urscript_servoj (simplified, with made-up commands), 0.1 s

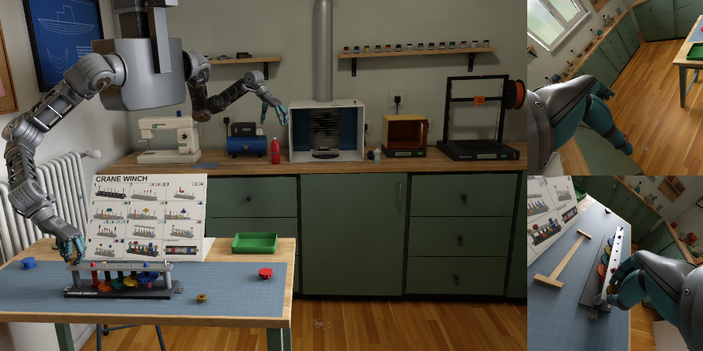R joints -44 38 32 94 85 -48 -60, 269 -565 103, -1 0 -100, 94 33 -1, 19, tips 15 30 124, 24 64 125, 6 64 125, -10 42 57. L joints -39 28 50 144 56 -81 -1, 303 439 354, 0 0 -100, -100 0 0, 96, tips 15 12 123, 21 -106 124, 4 -106 125, -13 -107 122. Torso joints 569. Base. Camera 1408 -1139 660, -57 77 -28, 81 58 -5
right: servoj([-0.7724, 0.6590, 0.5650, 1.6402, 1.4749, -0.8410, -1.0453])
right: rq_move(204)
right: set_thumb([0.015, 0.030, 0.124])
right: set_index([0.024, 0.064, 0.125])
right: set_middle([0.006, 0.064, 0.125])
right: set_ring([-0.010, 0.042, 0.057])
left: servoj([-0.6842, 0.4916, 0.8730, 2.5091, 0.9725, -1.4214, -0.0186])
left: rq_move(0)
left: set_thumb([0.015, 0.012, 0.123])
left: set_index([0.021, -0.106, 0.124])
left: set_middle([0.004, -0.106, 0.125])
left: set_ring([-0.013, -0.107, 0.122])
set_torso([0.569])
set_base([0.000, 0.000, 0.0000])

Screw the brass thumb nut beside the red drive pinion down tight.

right: servoj([-0.7602, 0.4861, 0.6032, 1.7797, 1.0604, -0.7420, -0.5172])
right: rq_move(243)
right: set_thumb([0.017, 0.048, 0.118])
right: set_index([0.023, 0.055, 0.122])
right: set_middle([0.006, 0.054, 0.121])
right: set_ring([-0.010, 0.042, 0.056])
left: servoj([-0.6842, 0.4919, 0.8721, 2.5098, 0.9718, -1.4221, -0.0175])
set_base([0.000, 0.000, -0.0003])
